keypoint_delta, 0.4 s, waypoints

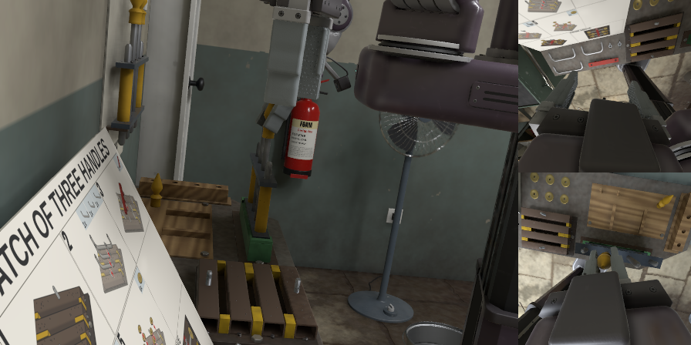R 37 156 1075, -39 91 -17, -42 -1 91, 24. L 42 50 591, -1 100 0, 29 0 96, 94. Camera 386, 3 23 97, 99 -13 0

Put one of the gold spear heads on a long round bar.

R500501500506500487493499514 L499500500502499501502500501
